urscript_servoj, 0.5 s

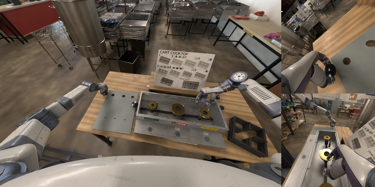R joints 37 66 -42 77 118 -88 -52, 442 -389 1012, -44 23 -87, 46 89 0, 17, tips 15 24 124, 15 70 125, 6 43 74, -10 40 66, -21 39 59. L joints 45 39 -58 60 56 -37 7, 672 331 842, 0 0 -100, -98 18 0, 42, tips 15 -16 124, 24 -73 126, 6 -73 125, -10 -40 61, -21 -40 55. Torso joints 820. Base. Head 0 52. Camera 125 1 1525, 62 0 -79, 0 -100 0
servoj([0.6523, 1.1571, -0.7259, 1.3439, 2.0643, -1.5367, -0.9162]) # right
rq_move(209) # right
set_thumb([0.015, 0.024, 0.124]) # right
set_index([0.015, 0.070, 0.125]) # right
set_middle([0.006, 0.043, 0.074]) # right
set_ring([-0.010, 0.040, 0.066]) # right
set_little([-0.021, 0.039, 0.059]) # right
servoj([0.7896, 0.6810, -1.0095, 1.0417, 0.9690, -0.6516, 0.1304]) # left
rq_move(144) # left
set_thumb([0.015, -0.016, 0.124]) # left
set_index([0.024, -0.073, 0.126]) # left
set_middle([0.006, -0.073, 0.125]) # left
set_ring([-0.010, -0.040, 0.061]) # left
set_little([-0.021, -0.040, 0.055]) # left
set_torso([0.820])
set_base([0.000, 0.000, 0.0000])
set_head([-0.0014, 0.9071])

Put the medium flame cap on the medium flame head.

rq_move(210) # right
set_index([0.015, 0.068, 0.125]) # right
set_middle([0.006, 0.044, 0.074]) # right
set_ring([-0.010, 0.041, 0.066]) # right
servoj([0.7654, 0.6831, -1.0321, 1.4305, 0.6729, -0.8734, 0.5150]) # left
rq_move(183) # left
set_thumb([0.016, -0.029, 0.123]) # left
set_index([0.023, -0.066, 0.125]) # left
set_middle([0.006, -0.066, 0.124]) # left
set_ring([-0.010, -0.041, 0.057]) # left
set_little([-0.021, -0.041, 0.052]) # left
set_base([0.000, 0.000, -0.0002])
